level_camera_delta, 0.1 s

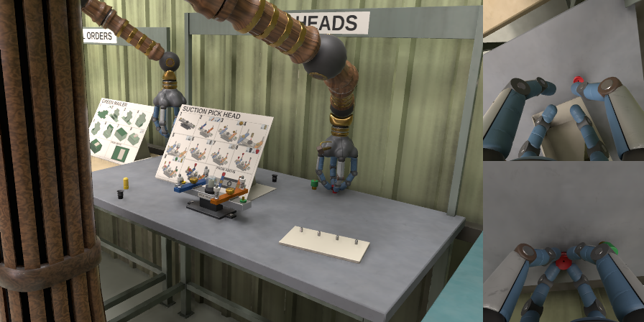R 341 478 1464, 0 100 0, 0 0 100, 22, tips 0 -20 179, 21 0 178, 0 22 179, -22 0 179. L -284 369 1780, 0 100 0, 30 0 95, 42, tips 0 31 179, 31 0 178, 0 -30 179, -30 0 179. Base. Camera 507, 1 26 96, 100 -3 0

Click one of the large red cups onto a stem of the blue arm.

R500490500500500500482t500514493i481500490m500480489r521500489 L500500500500500500500t500500500i500499500m500500500r500500500 B500500500
